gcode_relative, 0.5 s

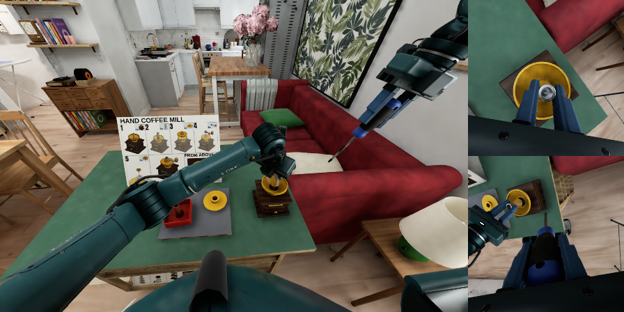R 412 -370 1236, 6 29 -96, -6 -96 -29, 33. L 460 -192 1023, 30 -35 -89, -76 -65 1, 19. Base. Head -6 40. Camera 114 -9 1408, 76 -8 -64, -11 -99 0

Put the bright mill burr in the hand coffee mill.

T1 G91 G1 X0.0 Y0.0 Z0.0 A0.0 B0.0 C0.0 S0.0
T2 G91 G1 X0.5 Y0.5 Z-35.2 A0.0 B0.0 C0.0 S0.0
